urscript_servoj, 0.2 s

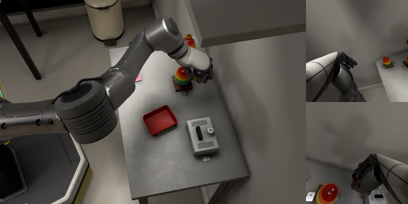R joints 116 65 -118 103 75 -69 103, 729 -332 123, 1 -2 -100, 76 -65 2, 11, tips 16 36 134, 26 63 136, 6 63 135, -11 46 60. L joints 107 40 -62 92 77 -97 74, 675 4 312, 0 0 -100, -100 0 0, 104, tips 9 10 133, 25 -112 135, 7 -113 135, -11 -113 131. Torso joints 564. Base. Camera 338 -782 969, 23 45 -87, 88 -47 -1
servoj([2.0168, 1.1274, -2.0553, 1.7971, 1.3167, -1.2089, 1.8019]) # right
rq_move(227) # right
set_thumb([0.016, 0.036, 0.134]) # right
set_index([0.026, 0.063, 0.136]) # right
set_middle([0.006, 0.063, 0.135]) # right
set_ring([-0.011, 0.046, 0.060]) # right
servoj([1.8721, 0.6913, -1.0822, 1.6123, 1.3378, -1.6974, 1.2876]) # left
rq_move(0) # left
set_thumb([0.009, 0.010, 0.133]) # left
set_index([0.025, -0.112, 0.135]) # left
set_middle([0.007, -0.113, 0.135]) # left
set_ring([-0.011, -0.113, 0.131]) # left
set_torso([0.564])
set_base([0.000, 0.000, 0.0000])

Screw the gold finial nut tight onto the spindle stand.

servoj([2.0360, 1.1377, -2.0258, 1.8371, 1.3155, -1.1446, 1.6976]) # right
rq_move(255) # right
set_thumb([0.017, 0.046, 0.131]) # right
set_index([0.024, 0.056, 0.134]) # right
set_middle([0.007, 0.060, 0.134]) # right
set_ring([-0.011, 0.046, 0.061]) # right
servoj([1.8710, 0.6916, -1.0826, 1.6142, 1.3367, -1.6967, 1.2890]) # left
